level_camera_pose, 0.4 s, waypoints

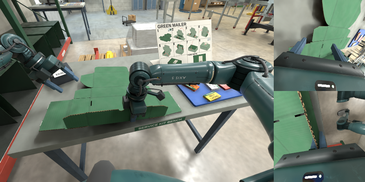R -17 409 294, -12 99 -3, 24 0 -97, 3. L -305 331 417, 50 86 12, 84 -51 20, 85. Base. Camera 1247, 0 66 75, 100 0 0
R496602323488599497524500403003 L424583354550586512584449520085 B500500500

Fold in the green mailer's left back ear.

R493602323487599496524499403003 L425596354
